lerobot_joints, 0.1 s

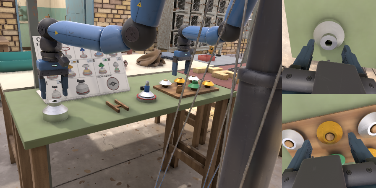R joints 10 12 79 0 -91 -10, 501 -293 84, 0 0 -100, 0 -100 0, 84. L joints 33 5 89 0 -94 -33, 406 424 93, 0 0 -100, 0 -100 0, 64. Torso joints 845. Base. Camera -408 623 379, 77 -55 -33, -56 -82 6
{"right_j1.pos": 10.3, "right_j2.pos": 11.8, "right_j3.pos": 78.8, "right_j4.pos": -0.2, "right_j5.pos": -90.8, "right_j6.pos": -10.3, "right_grip.pos": 89, "left_j1.pos": 32.6, "left_j2.pos": 4.9, "left_j3.pos": 89.2, "left_j4.pos": -0.1, "left_j5.pos": -94.2, "left_j6.pos": -32.6, "left_grip.pos": 68, "t1.pos": 845.0, "forward.pos": 0.0, "left.pos": 0.0, "turn_left.pos": 0.0}

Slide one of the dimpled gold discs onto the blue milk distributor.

{"right_j1.pos": 10.3, "right_j2.pos": 12.1, "right_j3.pos": 76.5, "right_j4.pos": -0.3, "right_j5.pos": -88.7, "right_j6.pos": -10.3, "right_grip.pos": 89, "left_j1.pos": 32.5, "left_j2.pos": 4.9, "left_j3.pos": 89.2, "left_j4.pos": -0.1, "left_j5.pos": -94.2, "left_j6.pos": -32.5, "left_grip.pos": 68, "t1.pos": 845.0, "forward.pos": -0.1, "left.pos": 0.0, "turn_left.pos": 0.0}
